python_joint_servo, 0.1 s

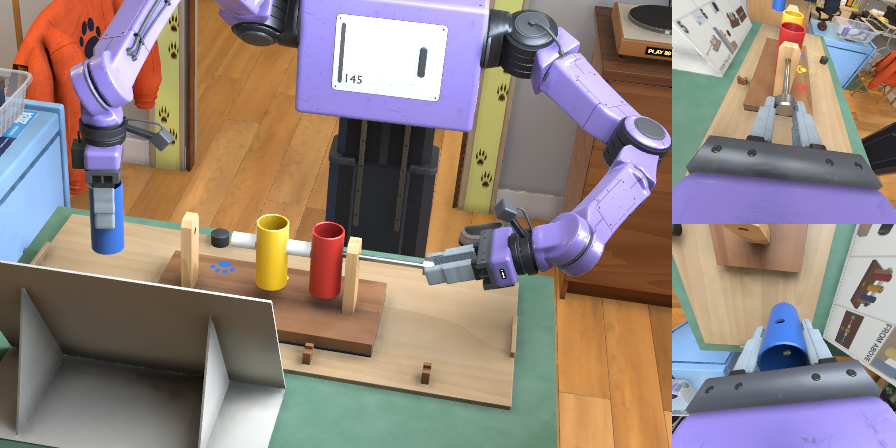R joints 135 14 -4 67 15 -79 89, 604 -378 181, 1 -1 -100, 97 23 1, 48. L joints 64 47 113 77 116 80 -105, 572 125 133, -4 -92 -38, -100 5 0, 27. Torso joints 767. Base. Camera 1998 94 1066, -85 -7 -52, -13 99 7
right.servo_j([2.364, 0.242, -0.073, 1.172, 0.255, -1.373, 1.562])
right.gripper.move(0.048)
left.servo_j([1.113, 0.827, 1.968, 1.345, 2.026, 1.396, -1.825])
left.gripper.move(0.027)
torso.move(0.767)
base.move(0.000, 0.000, 0.000)

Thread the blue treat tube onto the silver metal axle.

right.servo_j([2.496, 0.146, -0.058, 1.255, 0.333, -1.458, 1.746])
right.gripper.move(0.039)
left.servo_j([1.114, 0.828, 1.968, 1.345, 2.024, 1.395, -1.823])
left.gripper.move(0.019)
